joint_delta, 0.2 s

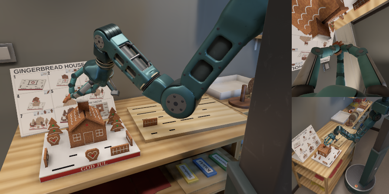R joints -63 24 108 -18 -102 -64, 320 490 220, 6 77 -63, -67 50 55, 4, tips 0 -11 152, 8 5 152, -9 5 152. Torso joints 740. Base. Camera -325 243 448, 93 0 -36, -1 -100 -2

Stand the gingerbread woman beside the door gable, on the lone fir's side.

R475527460492508331496t499511494i490493493m511489492 B500500500
